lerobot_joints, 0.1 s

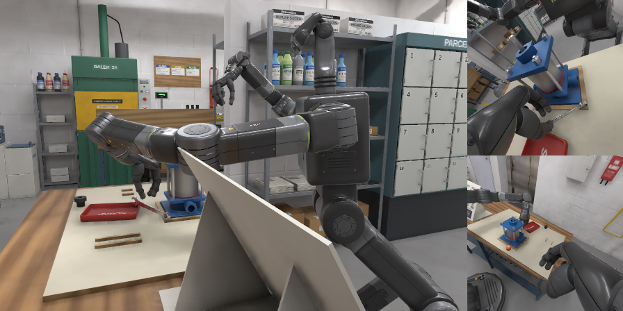R joints 112 78 -64 98 125 -95 7, 360 -334 343, -22 30 -93, 82 57 0, 24, tips 15 27 124, 24 66 126, 6 67 125, -10 40 66, -21 39 59. L joints 85 24 -72 54 114 -100 -89, 536 131 80, -5 -1 -100, 55 84 -3, 14, tips 15 -32 125, 24 -62 125, 6 -61 125, -10 -40 66, -21 -39 59. Torso joints 248. Base. Camera 198 1030 343, 9 -98 -16, -100 -10 1
{"right_j1.pos": 111.7, "right_j2.pos": 78.4, "right_j3.pos": -64.5, "right_j4.pos": 98.3, "right_j5.pos": 125.1, "right_j6.pos": -94.6, "right_j7.pos": 7.2, "right_grip.pos": 25, "right_thumb_x.pos": 15.3, "right_thumb_y.pos": 27.4, "right_thumb_z.pos": 124.5, "right_index_x.pos": 24.0, "right_index_y.pos": 65.9, "right_index_z.pos": 125.5, "right_middle_x.pos": 6.1, "right_middle_y.pos": 66.6, "right_middle_z.pos": 125.0, "right_ring_x.pos": -9.7, "right_ring_y.pos": 40.0, "right_ring_z.pos": 66.0, "right_little_x.pos": -21.5, "right_little_y.pos": 38.8, "right_little_z.pos": 59.3, "left_j1.pos": 85.4, "left_j2.pos": 23.8, "left_j3.pos": -72.0, "left_j4.pos": 53.9, "left_j5.pos": 113.9, "left_j6.pos": -99.7, "left_j7.pos": -88.8, "left_grip.pos": 15, "left_thumb_x.pos": 14.7, "left_thumb_y.pos": -32.1, "left_thumb_z.pos": 124.5, "left_index_x.pos": 23.7, "left_index_y.pos": -61.6, "left_index_z.pos": 125.3, "left_middle_x.pos": 5.8, "left_middle_y.pos": -61.4, "left_middle_z.pos": 124.9, "left_ring_x.pos": -9.5, "left_ring_y.pos": -39.9, "left_ring_z.pos": 65.5, "left_little_x.pos": -21.5, "left_little_y.pos": -38.6, "left_little_z.pos": 59.3, "t1.pos": 248.5, "forward.pos": 0.0, "left.pos": 0.0, "turn_left.pos": 0.0}

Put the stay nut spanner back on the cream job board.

{"right_j1.pos": 111.7, "right_j2.pos": 78.4, "right_j3.pos": -64.5, "right_j4.pos": 98.3, "right_j5.pos": 125.1, "right_j6.pos": -94.6, "right_j7.pos": 7.2, "right_grip.pos": 25, "right_thumb_x.pos": 15.2, "right_thumb_y.pos": 27.3, "right_thumb_z.pos": 124.5, "right_index_x.pos": 23.9, "right_index_y.pos": 65.4, "right_index_z.pos": 125.4, "right_middle_x.pos": 6.1, "right_middle_y.pos": 66.6, "right_middle_z.pos": 125.0, "right_ring_x.pos": -9.7, "right_ring_y.pos": 39.9, "right_ring_z.pos": 65.5, "right_little_x.pos": -21.2, "right_little_y.pos": 38.9, "right_little_z.pos": 59.0, "left_j1.pos": 84.9, "left_j2.pos": 24.1, "left_j3.pos": -71.8, "left_j4.pos": 54.1, "left_j5.pos": 113.8, "left_j6.pos": -99.2, "left_j7.pos": -89.3, "left_grip.pos": 15, "left_thumb_x.pos": 14.8, "left_thumb_y.pos": -31.8, "left_thumb_z.pos": 124.6, "left_index_x.pos": 23.7, "left_index_y.pos": -61.6, "left_index_z.pos": 125.3, "left_middle_x.pos": 5.8, "left_middle_y.pos": -61.5, "left_middle_z.pos": 125.0, "left_ring_x.pos": -9.5, "left_ring_y.pos": -39.9, "left_ring_z.pos": 65.6, "left_little_x.pos": -21.3, "left_little_y.pos": -38.6, "left_little_z.pos": 59.4, "t1.pos": 248.5, "forward.pos": 0.0, "left.pos": 0.0, "turn_left.pos": 0.0}
